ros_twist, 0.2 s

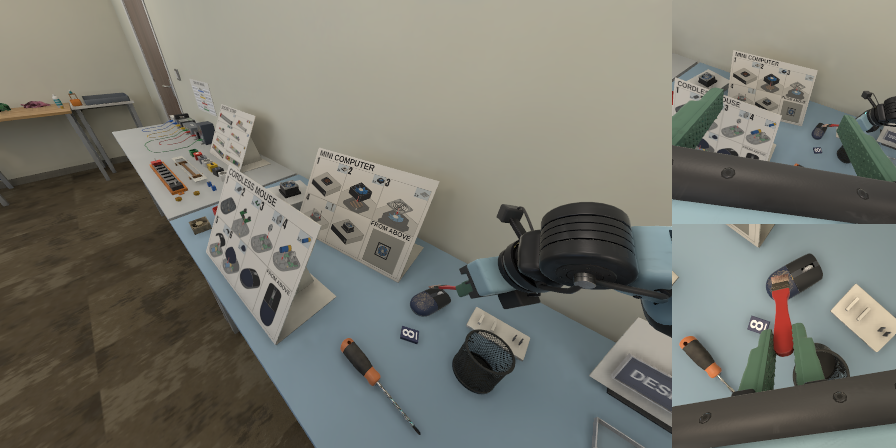R 499 -194 194, 42 14 -90, 30 -95 0, 17. L 317 228 582, 87 -38 -32, -42 -90 -6, 110. Base. Camera 190 11 550, 79 10 -60, 13 -99 0

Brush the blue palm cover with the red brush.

right_twist: {linear: {x: 0.012, y: 0.079, z: -0.034}, angular: {x: 0.02, y: -0.07, z: -1.17}}
right_gripper: {position: 0.000}
left_twist: {linear: {x: 0.000, y: 0.000, z: 0.000}, angular: {x: 0.00, y: 0.00, z: 0.00}}
left_gripper: {position: 0.110}
cmd_vel: {linear: {x: 0.000, y: 0.000}, angular: {z: 0.00}}
